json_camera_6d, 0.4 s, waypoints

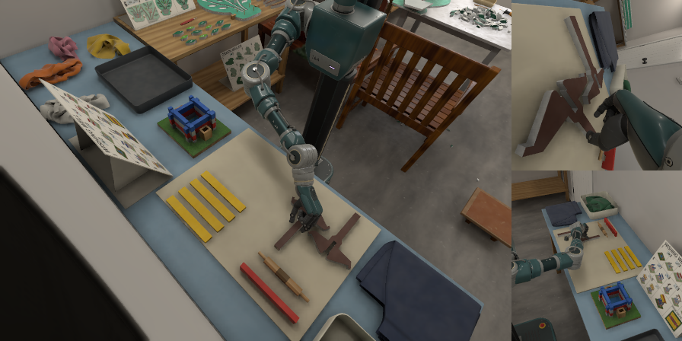R 136 171 850, -44 80 42, 72 59 -37, 17, tips 15 24 125, 15 69 126, 7 44 74, -9 40 66, -21 39 59. Base. Camera 835, 6 -57 -82
{"arm": {"position": [0.136, 0.171, 0.850], "rotation": [0.536, -0.139, 0.833, 0.721, 0.588, -0.366], "gripper": 0.017, "thumb": [0.015, 0.024, 0.125], "index": [0.015, 0.069, 0.126], "middle": [0.007, 0.044, 0.074], "ring": [-0.009, 0.040, 0.066], "little": [-0.021, 0.039, 0.059]}, "base": [0.000, 0.000, 0.000]}

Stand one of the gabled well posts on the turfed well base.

{"arm": {"position": [0.130, 0.186, 0.873], "rotation": [0.534, -0.148, 0.832, 0.720, 0.595, -0.356], "gripper": 0.018, "thumb": [0.014, 0.024, 0.125], "index": [0.015, 0.069, 0.126], "middle": [0.006, 0.044, 0.074], "ring": [-0.009, 0.040, 0.066], "little": [-0.021, 0.039, 0.059]}, "base": [0.000, 0.000, 0.000]}
